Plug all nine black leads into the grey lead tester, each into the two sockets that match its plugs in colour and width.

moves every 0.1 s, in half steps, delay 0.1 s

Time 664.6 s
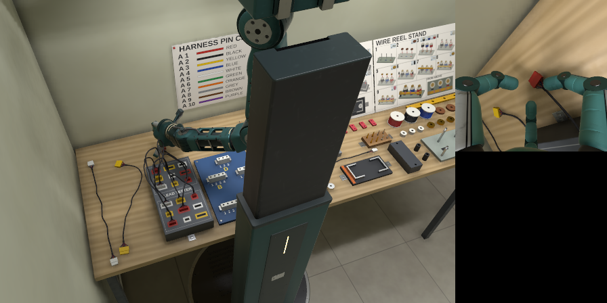C548 R438778505470587538556548433043t500470637i525515636m475515636e518703450

R489534514493498495500
R495524507
R500512502498500500500
R500506500
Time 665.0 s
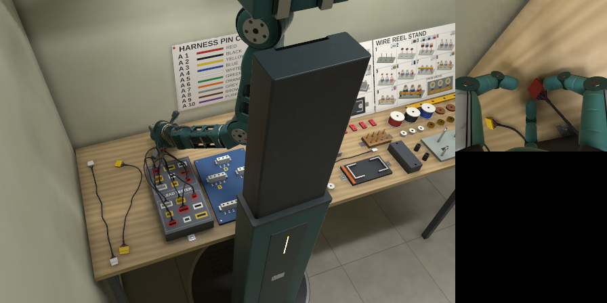C548 R435785507473591532559542431043t500470637i525515636m475515636e511703453

R500504500
hold
hold
hold
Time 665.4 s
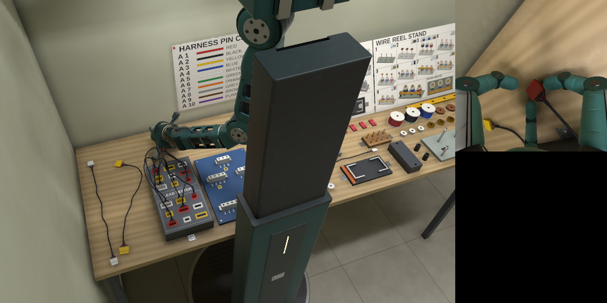C548 R436786507473591532559542431043t500470637i525515636m475515636e510703454

R500500500t500507500i495497500m505497500
Rt500512500i491495500m509495500
Rt500512500i490494500m510494500
Rt500509500i501500500m499500500
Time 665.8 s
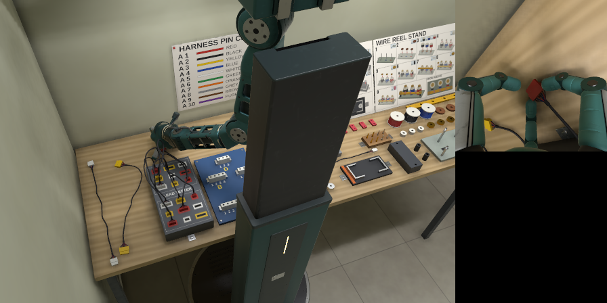C548 R436786507473591532559542431033t500477637i522513637m478513637e510703454

Rt500502500i497499498m502499498
Rt500497498i492496495m508496495
Rt500501495i486492491m514492491
Rt500508492i479488485m521488485
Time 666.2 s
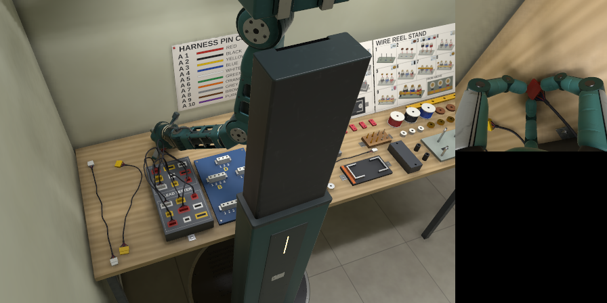C548 R436786507473591532559542431028t500483636i522512637m478513637e510703454

Ri478487484m522487484
Rt500505497
Rt500501500
Rt500500501
